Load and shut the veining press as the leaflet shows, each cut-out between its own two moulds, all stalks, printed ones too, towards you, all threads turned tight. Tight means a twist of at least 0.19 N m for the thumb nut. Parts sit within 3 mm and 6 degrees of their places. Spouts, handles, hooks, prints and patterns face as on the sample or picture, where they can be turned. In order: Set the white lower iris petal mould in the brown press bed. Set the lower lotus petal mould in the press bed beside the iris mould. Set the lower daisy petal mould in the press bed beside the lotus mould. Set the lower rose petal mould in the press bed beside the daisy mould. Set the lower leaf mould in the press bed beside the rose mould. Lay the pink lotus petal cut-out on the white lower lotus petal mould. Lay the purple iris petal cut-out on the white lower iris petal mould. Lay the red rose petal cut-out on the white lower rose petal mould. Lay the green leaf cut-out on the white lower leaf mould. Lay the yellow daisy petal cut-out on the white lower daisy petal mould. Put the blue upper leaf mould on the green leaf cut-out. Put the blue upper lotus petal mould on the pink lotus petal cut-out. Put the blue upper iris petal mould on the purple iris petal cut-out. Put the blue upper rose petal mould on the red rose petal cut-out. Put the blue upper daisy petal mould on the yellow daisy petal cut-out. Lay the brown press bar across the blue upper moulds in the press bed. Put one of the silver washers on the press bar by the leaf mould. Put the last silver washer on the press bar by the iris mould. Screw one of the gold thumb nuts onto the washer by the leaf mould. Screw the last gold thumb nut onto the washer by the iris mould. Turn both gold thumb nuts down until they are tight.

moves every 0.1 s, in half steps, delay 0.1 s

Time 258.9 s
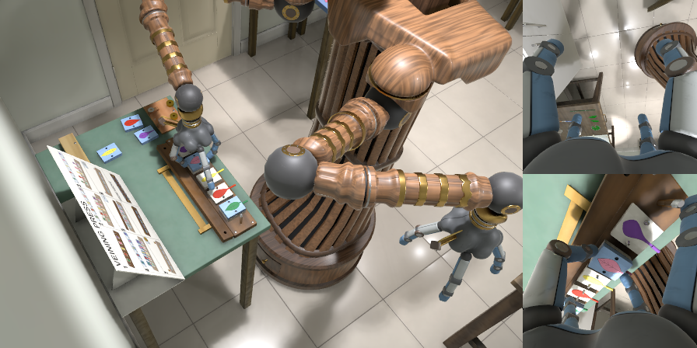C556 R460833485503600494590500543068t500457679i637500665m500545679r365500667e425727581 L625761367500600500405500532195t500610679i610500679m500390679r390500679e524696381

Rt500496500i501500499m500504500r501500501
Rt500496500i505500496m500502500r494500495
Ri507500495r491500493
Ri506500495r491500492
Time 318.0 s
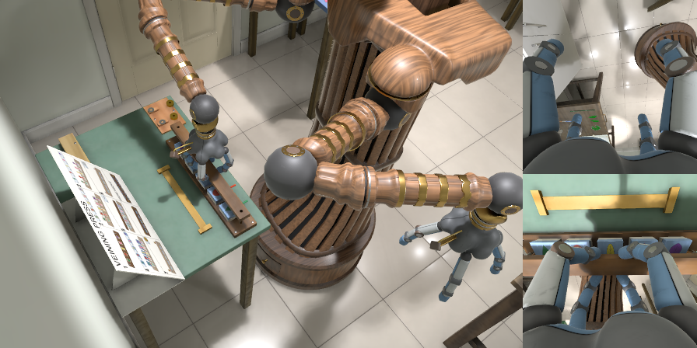C556 R471823469500600500519500598052t500464678i536499678m498535678r463501678e426712554 L626761367500600500405500532195t500610679i610500679m500390679r390500679e524696381

R500506502
R501510504i488509495m509488495
R501512504
hold
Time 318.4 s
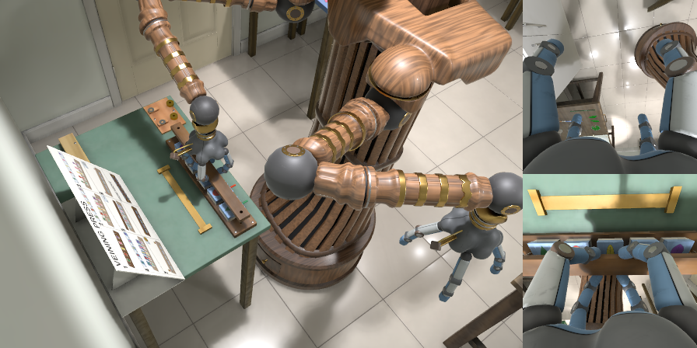C556 R471825469500600500519500598052t500464678i536499678m498535678r463501678e426714554 L625761367500600500405500532195t500610679i610500679m500390679r390500679e524696381

hold
hold
R502506501500498500500
R502512501
R500510502500502500500
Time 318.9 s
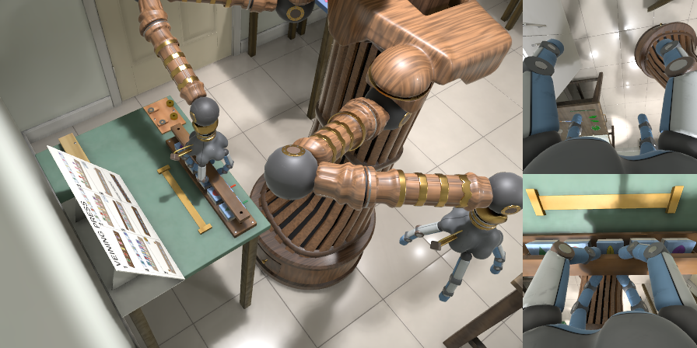C556 R471827469500600500518500598052t500464678i536499678m498535678r463501678e426716553 L626761367500600500405500532195t500610679i610500679m500390679r390500679e524696381

R500504502500504500500
R502502501500500500500
R502502500500496502500
R502504501
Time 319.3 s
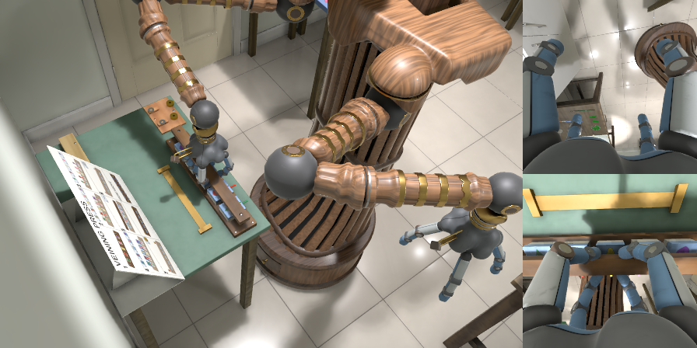C556 R471829469500600500519500598052t500464678i536499678m499535678r464502678e426717552 L625761367500600500405500532195t500610679i610500679m500390679r390500679e524696381

R501508504498502500500
R501508504e500504500
R500506502500500500500
R500502502
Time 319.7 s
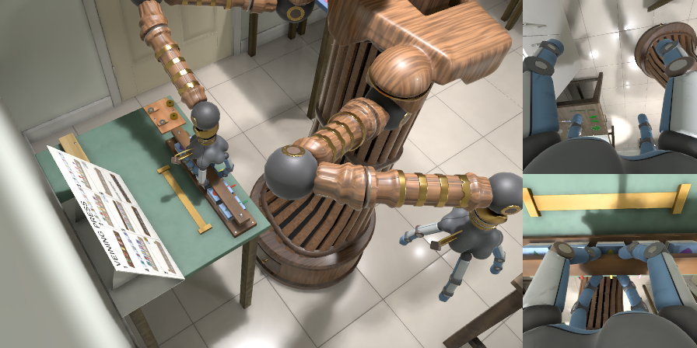C556 R471830469500600500519500598052t500464678i536499678m499536678r464502678e426717552 L625761367500600500405500532195t500610679i610500679m500390679r390500679e524696381

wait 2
R501498504t499507497i491504496m504491496r509493496
Rt500502499i497502499m502497499r503498499
Rt500499500i501500500m500501500r499500500
Rt500499500i502501500m501501500r499500500
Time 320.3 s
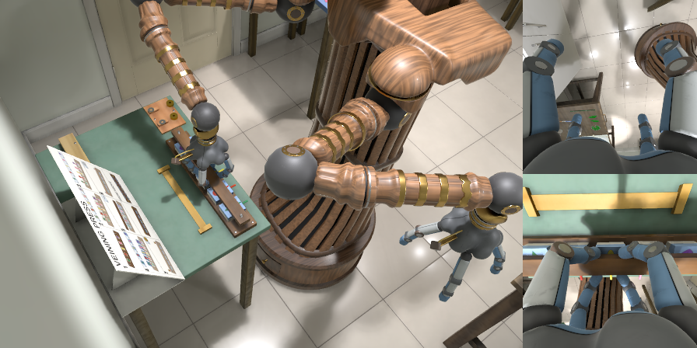C556 R471831469500600500519500598055t500462678i538498678m497537678r462503678e426717552 L626761367500600500405500532195t500610679i610500679m500390679r390500679e524696381

Rt500498500i502501500m501502500r499499500
Rt500498500i503501500m501502500r498499500
Rt500495500i505501500m501506500r495499500
R500500502t500495500i505501500m502506500r494498500
hold
Ri502501501r499499501
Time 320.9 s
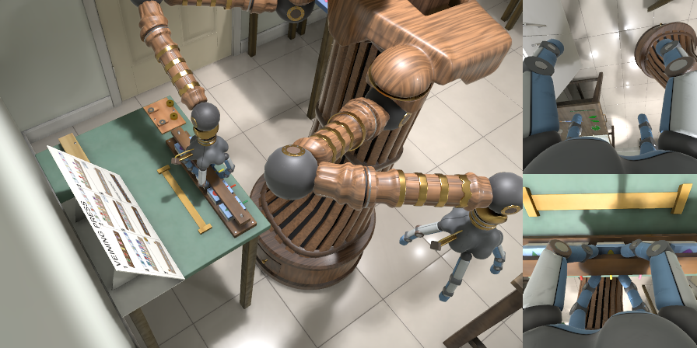C556 R471831469499600500519500598067t500457679i543499678m499543678r457501678e426717552 L626761367500600500405500532195t500610679i610500679m500390679r390500679e524696381

R500496502m501501501r500499501
R500482502
R501468504
R501464504
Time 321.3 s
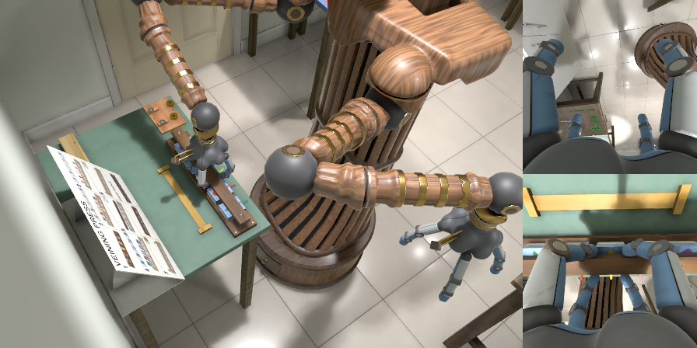C556 R471828469500600500519500598069t500456679i544500679m500544679r456500679e426715553 L625761367500600500405500532195t500610679i610500679m500390679r390500679e524696381

R502470501
R502482501
hold
hold
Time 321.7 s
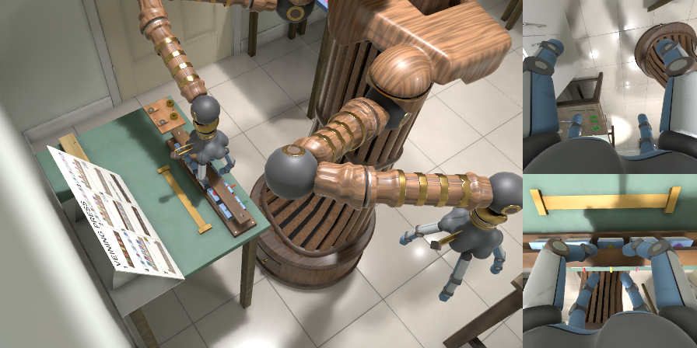C556 R471823469499600500519500598069t500456679i544500679m500544679r456500679e426713554 L626761367500600500405500532195t500610679i610500679m500390679r390500679e524696381

hold
Rt500497502i505500502m500503501r495500502
Rt500481505i523500504m500519504r477500504
Rt500458505i557500502m500542504r443500502
Rt500448500i579500488m500553500r421500488
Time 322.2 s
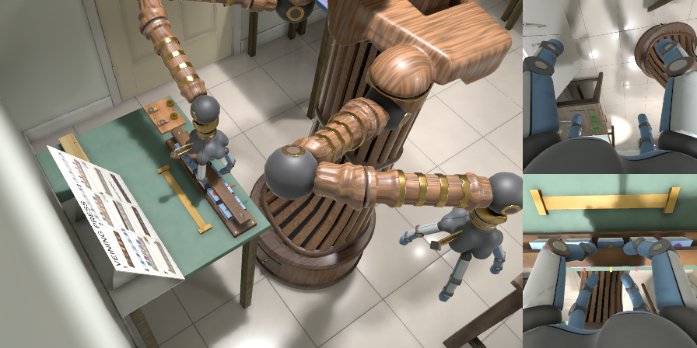C556 R471823469499600500519500598093t500443683i559500683m500556682r441500683e426713554 L626761367500600500405500532195t500610679i610500679m500390679r390500679e524696381

Rt500459496i568500480m500546495r432500480
Rt500476495i538500482r462500482
Rt500488497i517500489r484500489
Rt500494498i512500490r487500490
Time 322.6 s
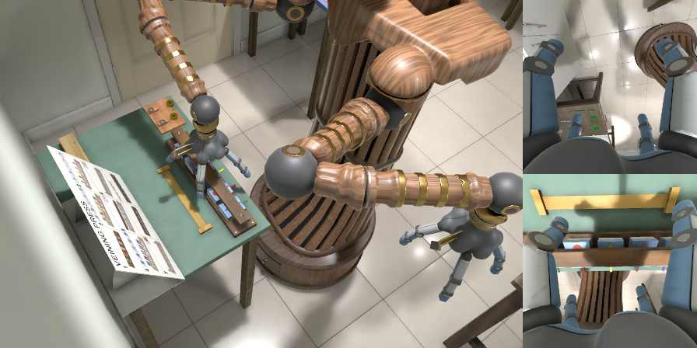C556 R471823469499600500519500598195t500392680i635500666m500608679r365500666e426713554 L625761367500600500405500532195t500610679i610500679m500390679r390500679e524696381

Rt500498499
Rt500505501m500493502
Rt500529508m500481505
Rt500529508m500481505
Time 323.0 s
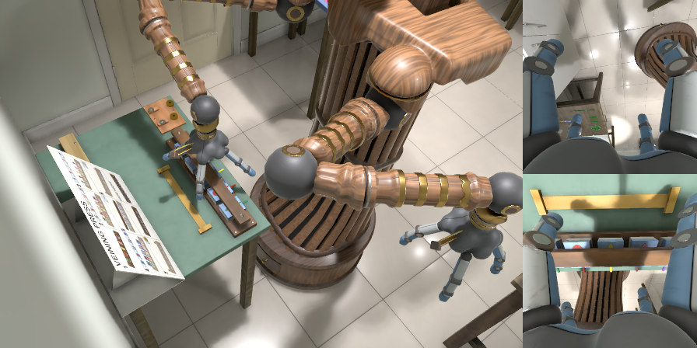C556 R471823469499600500519500598193t500393680i641500662m500605680r354500658e426713554 L626761367500600500405500532195t500610679i610500679m500390679r390500679e524696381

Rt500529506m500481504
Rt500522502m500481503
Rt500517501i505500495m500481502
Rt500512499m500481501
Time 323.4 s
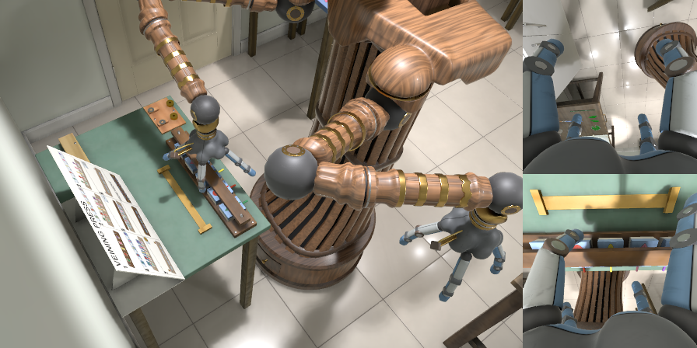C556 R471823469499600500519500598130t500431688i641500662m500580685r354500658e426713554 L626761367500600500405500532195t500610679i610500679m500390679r390500679e524696381

Rt500509498m500481500
Rt500509497m500482499
Rt500511496m500486498
Rt500511495m500490498
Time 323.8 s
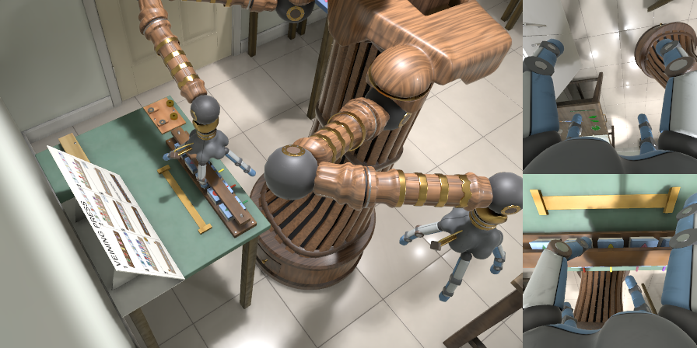C556 R471823469499600500519500598094t500444685i641500662m500557685r354500658e426713554 L626761367500600500405500532195t500610679i610500679m500390679r390500679e524696381

Rt500511494m500493497
Rt500507496m500494497
R497492507500504500500t500506491m500490488
R493478512500510500500t500507488m500486482e501482514
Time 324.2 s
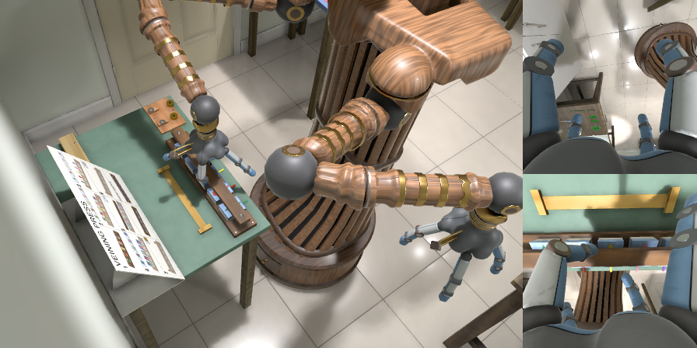C556 R471823469500600500519500598070t500457679i640500662m500547681r354500658e426713554 L626761367500600500405500532195t500610679i610500679m500390679r390500679e524696381

R480470529500528500500t500509486m500489484e501474539
R462472556500552500500t500510491m500490491e500476572
R444482579500572498500t500508496m500495497e502480598
R434490589500586498500m500496499e507482609
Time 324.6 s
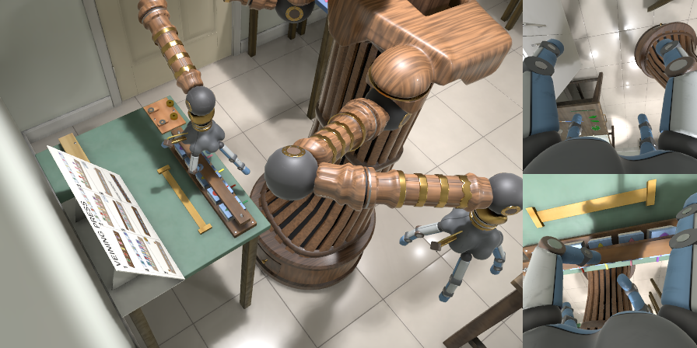C556 R465818477500600500547500588043t500469664i640500662m500531663r354500658e427707569 L626761367500600500405500532195t500610679i610500679m500390679r390500679e524695381

R431496594500592500500m500496500e513486610
R431498594500592502500t500499501i505500495m500496498e519488609
R431498594500592500500t500500498i503500498m500487493r503500502e525488601
R431500594500592500500t500499499i506500495m500499500r500500499e529488598
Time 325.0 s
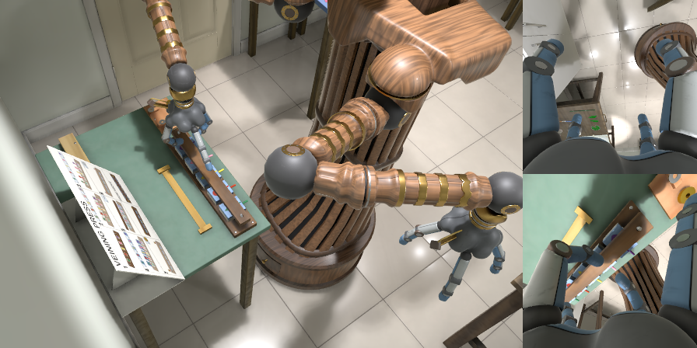C556 R450817498500600500593500538035t500471664i640500662m500526662r354500658e431703594 L625761368500600500405500532195t500610679i610500679m500390679r390500679e524696381

R431502594502590500500t500503498i505500495m500500501r499500499e531492591
R431504594502590500500t500502500i503500497m500505503e534494585
R433516591500590500500m500503502e532504577
R436538587500584502500t500500501e525518562
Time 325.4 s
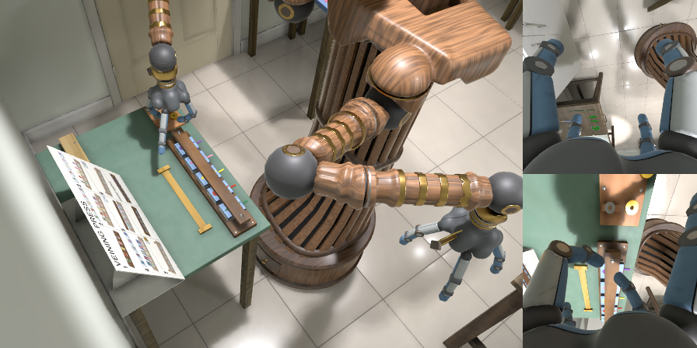C556 R435818518501600500595499469032t500474662i645500658m500525662r354500657e439702614 L625761368500600500405500532195t500610679i610500679m500390679r390500679e524696381

R450558569502568501500e511532540
R467570545502544501500e498544519
R483566522500524502500e491546504
R494550510e489536496
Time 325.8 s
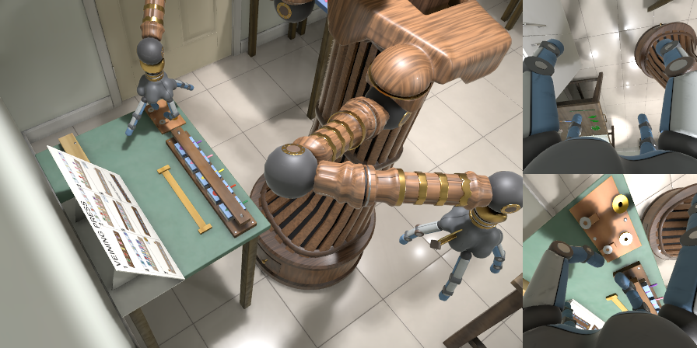C556 R425831531501600500572500431033t500473663i646500658m500526663r354500657e440710620 L625761368500600500405500532195t500610679i610500679m500390679r390500679e524696381

R500530502500502502500e490522492
hold
hold
hold
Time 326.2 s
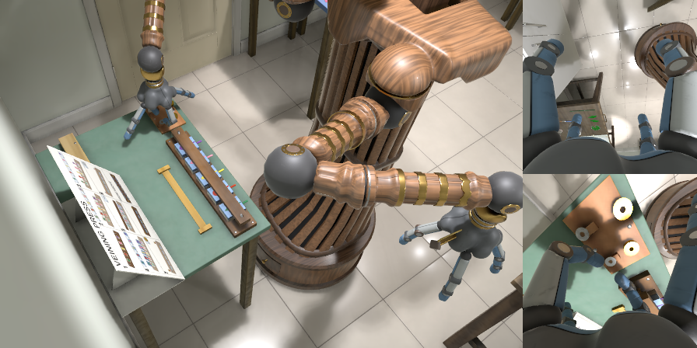C556 R424837531500600500570500429033t500473663i646500658m500526663r354500657e440713620 L625761368500600500405500532195t500610679i610500679m500390679r390500679e524695381

R502498501
hold
hold
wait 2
R504514499
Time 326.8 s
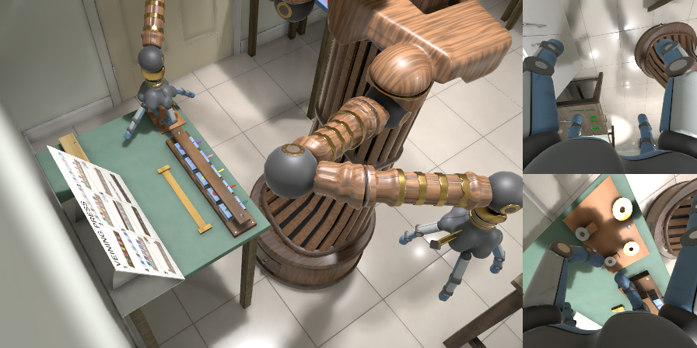C556 R425837532500600500571500429033t500473663i646500658m500526663r354500657e440713620 L625761368500600500405500532195t500610679i610500679m500390679r390500679e524695381

R504528499
R502528501
R502520501
hold
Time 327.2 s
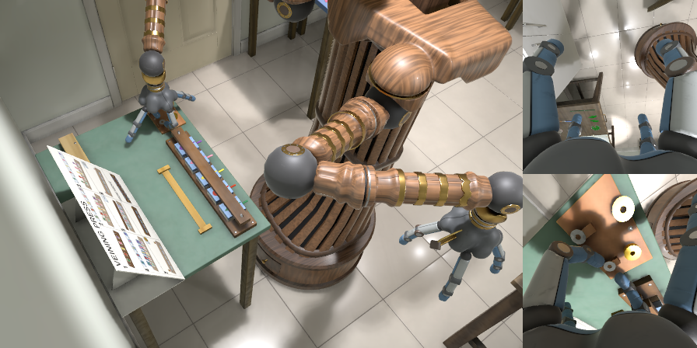C556 R425843531500600500571500429033t500473663i646500658m500526663r354500657e438717619 L625761368500600500405500532195t500610679i610500679m500390679r390500679e524695381

hold
hold
R500500502t500505500m500495500
hold
Rt500505500m500495500
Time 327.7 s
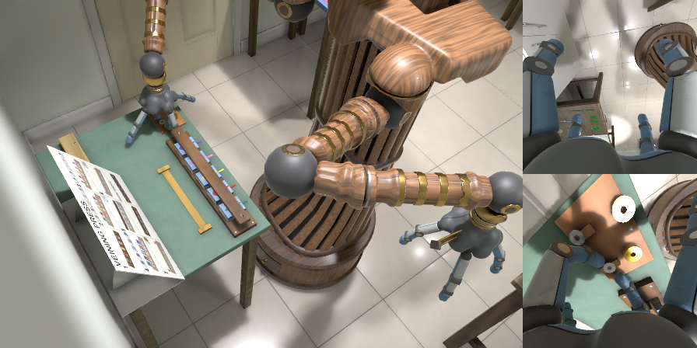C556 R425843532500600500571500429028t500476663i646500658m500524663r354500657e438718619 L625761368500600500405500532195t500610679i610500679m500390679r390500679e524695381

R502498500t500505500m500495500
Rt500505500m500495500
Rt500505500m500494500
Rt500505500m500494500
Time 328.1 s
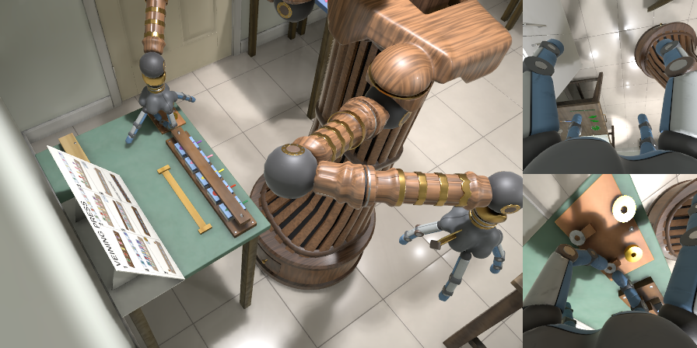C556 R425843531500600500571500429016t500482663i646500658m500518663r354500657e438718619 L625761368500600500405500532195t500610679i610500679m500390679r390500679e524695381

Rt500501499i499500501m500497498r501500501
R502496501t500501498i496500504r504500504
R502486501i494500505m500498497r505500504
R500476502m500499498
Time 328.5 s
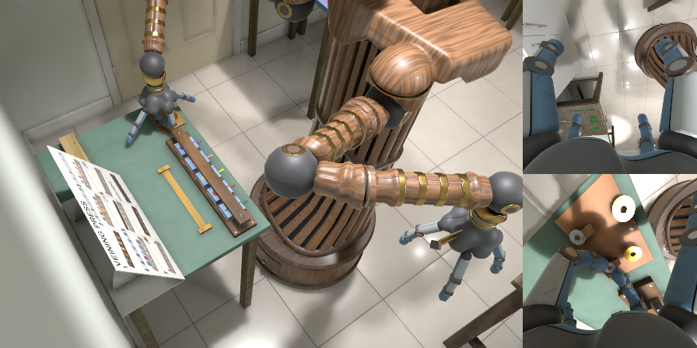C556 R425842531500600500571500429014t500483663i644500660m500517663r356500660e439717620 L625761368500600500405500532195t500610679i610500679m500390679r390500679e524695381

R500476500i498500502r503500502
R502482500i497500502r504500503
hold
Ri498500501
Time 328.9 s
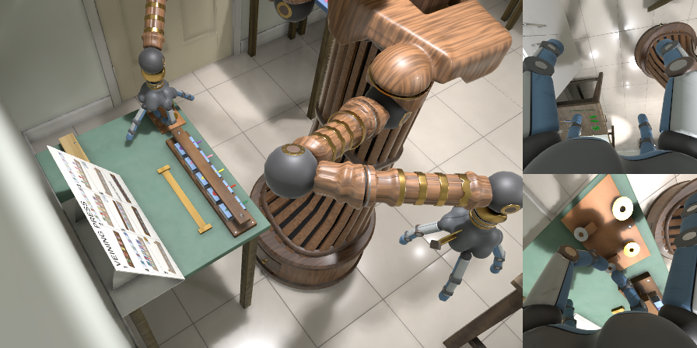C556 R425838531500600500571500429015t500483663i638500664m500517663r361500663e439714620 L625761368500600500405500532195t500610679i610500679m500390679r390500679e524695381

Ri499500501
hold
R505490497500498500500e498490492
R510472491e500480490
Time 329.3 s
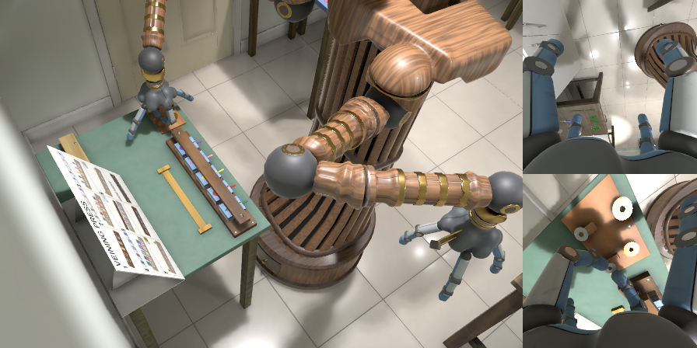C556 R425837531500600500571500430015t500483663i637500665m500517663r363500664e439714620 L625761368500600500405500532195t500610679i610500679m500390679r390500679e524696381

R521458475500492500500e496474481
R539452448500484500500e484474458
R557458425500478500500e473482438
R568466411500474500500e467492417
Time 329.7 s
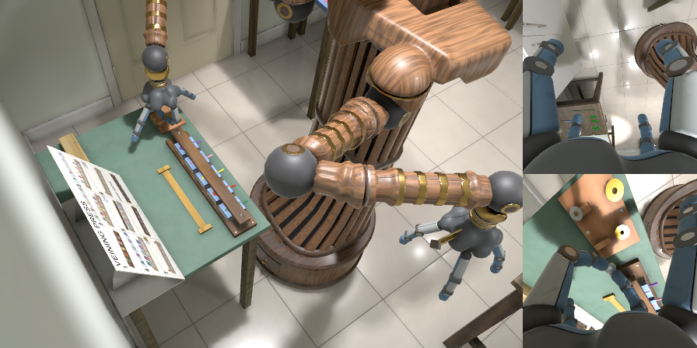C556 R433828521500600500578500437015t500483663i637500665m500517663r363500664e437708612 L625761368500600500405500532195t500610679i610500679m500390679r390500679e524696381

R574474403500472498500e464500408
R574480401500470498500e465506401
R574484403500470500500e469510390
R576486402500472500500e472512389
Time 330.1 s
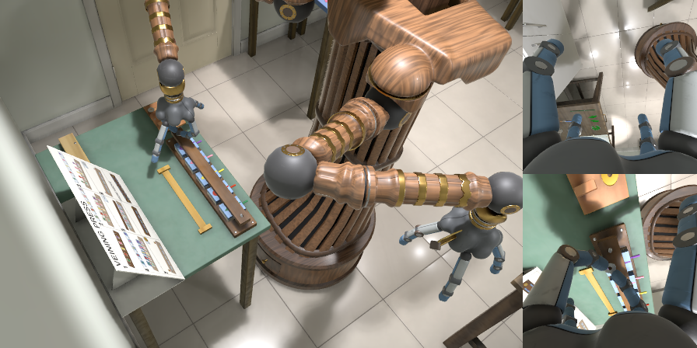C556 R448824499500600500590500456015t500483663i637500665m500517663r363500664e429708591 L625761368500600500405500532195t500610679i610500679m500390679r390500679e524696381

R576490402500472498500e479514384
R574492401498470499500e487516380
R574494403498470500500e491518383
R574496403498472500500e500520377
